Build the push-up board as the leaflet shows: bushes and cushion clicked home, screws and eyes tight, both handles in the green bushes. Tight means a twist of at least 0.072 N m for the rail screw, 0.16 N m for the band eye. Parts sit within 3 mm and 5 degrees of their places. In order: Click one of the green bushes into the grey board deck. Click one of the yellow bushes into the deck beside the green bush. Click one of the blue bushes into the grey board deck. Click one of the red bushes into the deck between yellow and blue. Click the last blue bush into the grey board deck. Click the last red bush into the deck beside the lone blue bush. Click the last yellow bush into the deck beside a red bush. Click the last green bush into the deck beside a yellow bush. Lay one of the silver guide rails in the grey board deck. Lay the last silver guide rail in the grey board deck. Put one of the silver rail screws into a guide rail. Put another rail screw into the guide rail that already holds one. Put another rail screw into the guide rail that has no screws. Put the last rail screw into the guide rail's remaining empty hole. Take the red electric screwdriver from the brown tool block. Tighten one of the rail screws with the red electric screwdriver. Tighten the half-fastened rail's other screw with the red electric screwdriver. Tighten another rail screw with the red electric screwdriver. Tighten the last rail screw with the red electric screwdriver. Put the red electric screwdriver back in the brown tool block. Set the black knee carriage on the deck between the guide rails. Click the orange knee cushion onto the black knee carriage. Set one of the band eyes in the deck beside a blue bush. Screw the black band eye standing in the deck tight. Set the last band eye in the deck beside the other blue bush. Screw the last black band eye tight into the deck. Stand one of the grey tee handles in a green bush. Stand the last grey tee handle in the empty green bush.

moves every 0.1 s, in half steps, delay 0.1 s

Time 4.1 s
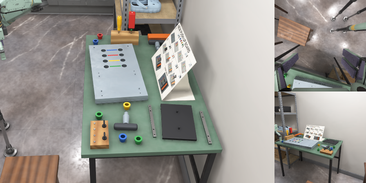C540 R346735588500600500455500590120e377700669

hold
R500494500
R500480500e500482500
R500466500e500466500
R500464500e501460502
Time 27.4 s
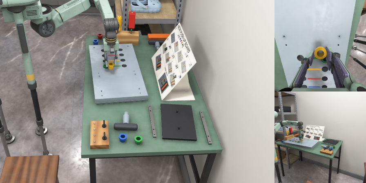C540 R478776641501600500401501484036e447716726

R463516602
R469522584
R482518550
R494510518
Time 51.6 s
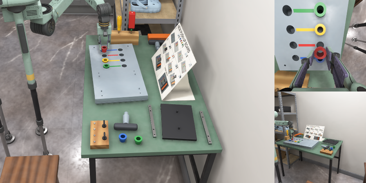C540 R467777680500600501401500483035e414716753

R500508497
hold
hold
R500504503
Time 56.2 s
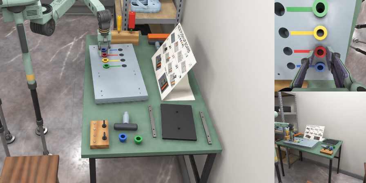C540 R467785678500600500401500484041e416720753

R500512500
R500516500
R500512500
hold
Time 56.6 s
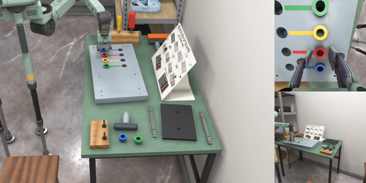C540 R467787678500600500401500484053e416721753

hold
hold
R500500500500500500474
hold
hold
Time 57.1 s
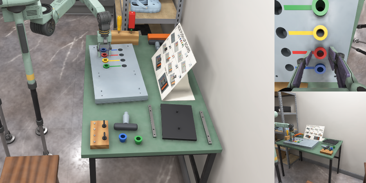C540 R467787678500600500401500484049e417721753

hold
hold
hold
hold
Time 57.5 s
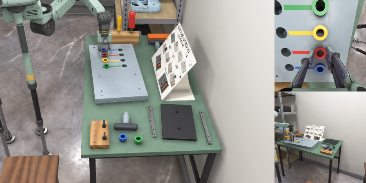C540 R467787678500600500401500484036e417721753

hold
hold
R500496500
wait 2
R500494500500500500519
hold
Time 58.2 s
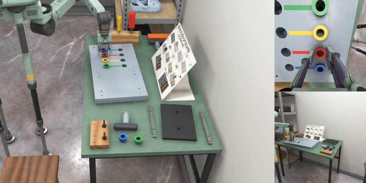C540 R467787678500600500401500484036e416721753

R500496500
R500496500
R500490500
R500484494
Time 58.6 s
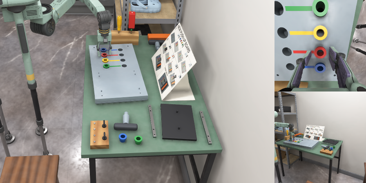C540 R467786678500600500401500484055e416720753

R506476466500498500500
R513472434500496500500
R518480404500494500500
R518494391500492500500
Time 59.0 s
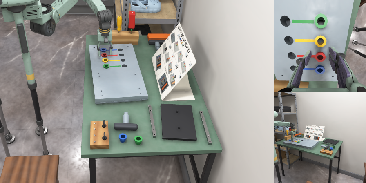C540 R469781669500600501402500482055e422717749

R521502383500492500500
R520504384500492500500
R520504381499492498500
R518502385499494498500
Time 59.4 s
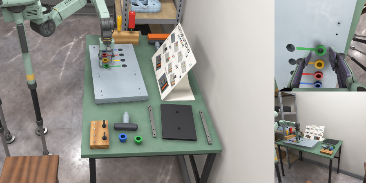C540 R473781645500600501403500476055e441713732

R520502384499494498500
R521504385500492500500
R521504383497492500500
R521504383497492500500
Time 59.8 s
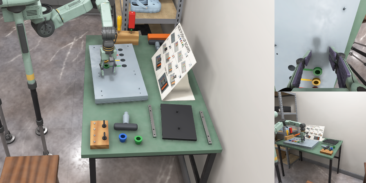C540 R477781622500600502404500471055e455712711

R521504383499492498500
R519504387499492498500
R519502387499494498500
R521504385499494498500
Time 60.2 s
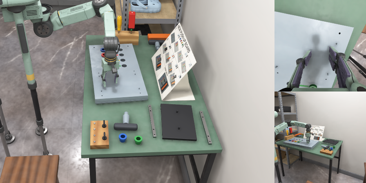C540 R481782598499600501406500466055e463714688

R521504383499492498500
R522504384499492498500
R522504384499492498500
R520504394499494498500
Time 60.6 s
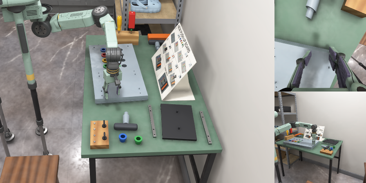C540 R485783574499600501408500461055e465717664

R512504430
R506502474
hold
hold
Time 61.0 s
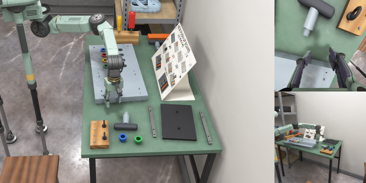C540 R487783561499600501409500459055e462720648

hold
hold
B503499497
B512494488
B525487476
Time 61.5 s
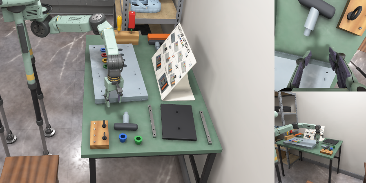C540 R487783561500600500409500459055e463720648

B538479464
B548474456
B553471451
B555470449
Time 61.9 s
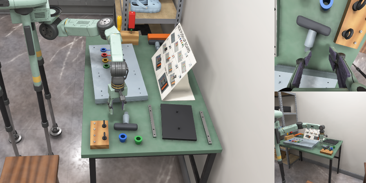C540 R494783545500600500405500468055e477720633

B551472452
B543476459
B532483469
B520489480
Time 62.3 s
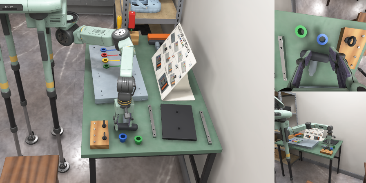C540 R501784518500600501402500481055e496720608

hold
hold
hold
hold
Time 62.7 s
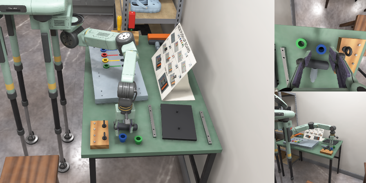C540 R502783512500600501401500484055e500720602

hold
hold
hold
R499508498
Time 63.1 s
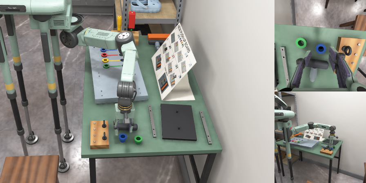C540 R501783512500600500401500484055e500720602

R497514497500498500500
R497514497
R499508498
hold
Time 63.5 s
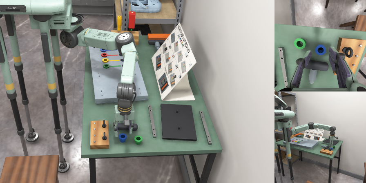C540 R501785511500600501401500483055e500721601

hold
hold
R499522498
R496542498
R497538500
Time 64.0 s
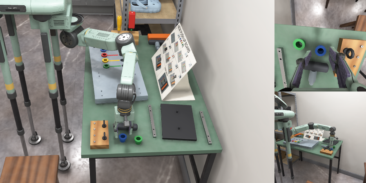C540 R501788511500600500401500483055e500722601

hold
R500500500
hold
R500500500500500500470
R500500500
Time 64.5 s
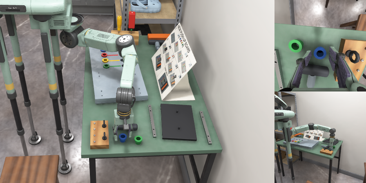C540 R501792511500600500401500483055e501724601

hold
hold
hold
hold
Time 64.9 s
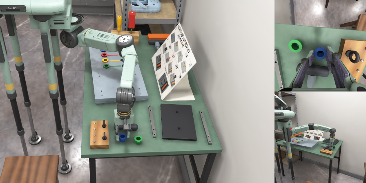C540 R501792511500600500401500483037e501724601

hold
hold
R500494503
R501464510
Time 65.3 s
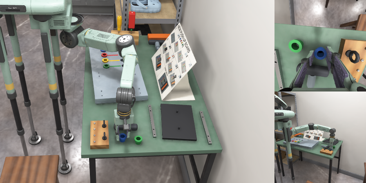C540 R501792511500600500401500483036e501724601

R499436524
R497436558
R495456590
R498480612
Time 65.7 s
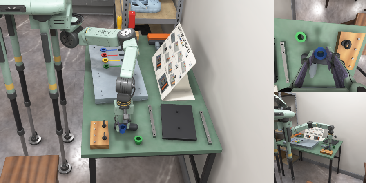C540 R500781519501600500401501483036e503718607

R496490616
R494494620
R493494619
R493496619
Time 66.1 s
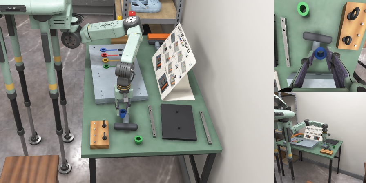C540 R499778543501600500401501483036e509712630

R494496617e512516613
R494496617e507526614
R496496619e497518618
R494496617
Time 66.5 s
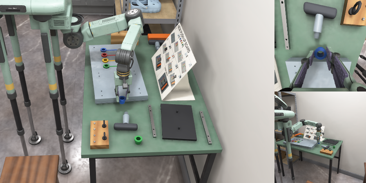C540 R498777567501600499401500483036e511713654

R494494617
R493494619
R494494617
R494496617
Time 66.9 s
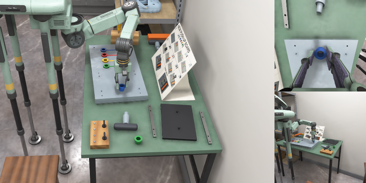C540 R497776591501600500401501483036e506713678

R496496619
R494496617
R496494619e411512612
R494494617e402512604
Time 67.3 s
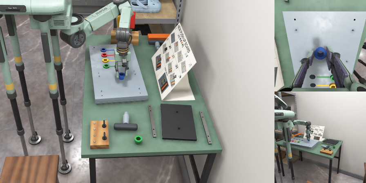C540 R496775615500600500401500483036e493716703

R494494617
R494496617
R494496617
R495494615
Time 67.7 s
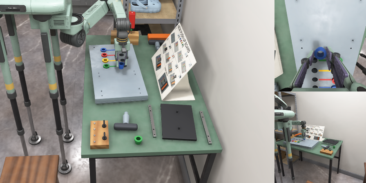C540 R495774639500600500401500483036e471721723

R494494620
R494494620e369516543
R496494619e361486528
R496494619e371482515
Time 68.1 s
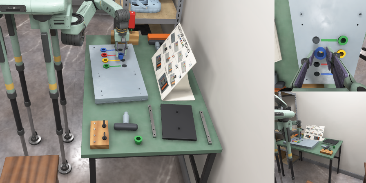C540 R493773663500600500401500483036e446728735

R496496616e380480504
R496502616e397492498
R495510615e414510497
R495532588
